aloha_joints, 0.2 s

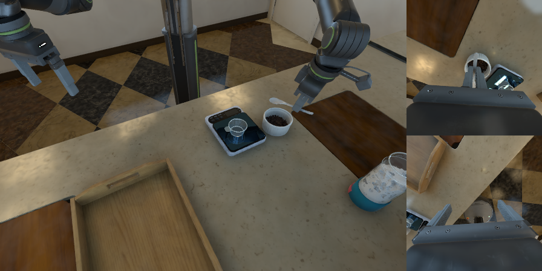R joints 53 -17 63 -6 -114 23, 599 14 232, 0 0 -100, 0 -100 0, 110. L joints -4 62 78 70 -87 57, 342 593 109, -9 -14 -99, 94 -35 -4, 6. Torso joints 890. Camera 856 505 528, -59 -25 -77, -35 94 -3
[-0.069, 1.078, 1.362, 1.217, -1.524, 1.002, 0.06, 0.923, -0.304, 1.103, -0.105, -1.988, 0.394, 1.00, 0.890]

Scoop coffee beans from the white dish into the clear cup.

[-0.017, 1.066, 1.246, 1.194, -1.475, 1.038, 0.00, 0.923, -0.303, 1.104, -0.105, -1.989, 0.394, 1.00, 0.890]
